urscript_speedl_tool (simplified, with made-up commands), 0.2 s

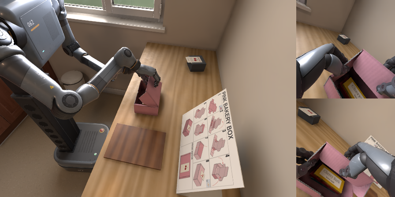R 38 596 668, 20 98 -2, 98 -20 -6, 36, tips 16 20 124, 26 72 125, 6 72 125, -15 72 121. L 24 642 768, 76 43 -49, -55 1 -84, 0, tips 15 -37 123, 24 -53 126, 6 -52 124, -13 -48 120. Base. Camera 1605, 3 74 67, 100 -3 0

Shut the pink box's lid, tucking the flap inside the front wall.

right: speedl(in_tool([0.003, -0.013, 0.005, 0.00, 0.00, 0.00]), a=5)
right: rq_move(171)
right: set_thumb([0.000, 0.000, 0.000])
right: set_index([0.000, 0.000, 0.000])
right: set_middle([0.000, 0.000, 0.000])
right: set_ring([0.000, 0.000, 0.000])
left: speedl(in_tool([0.000, 0.000, 0.000, 0.00, 0.00, 0.00]), a=5)
left: rq_move(254)
left: set_thumb([0.000, 0.000, 0.000])
left: set_index([0.000, 0.000, 0.000])
left: set_middle([0.000, 0.000, 0.000])
left: set_ring([0.000, 0.000, 0.000])
set_base([0.000, 0.000, 0.00])
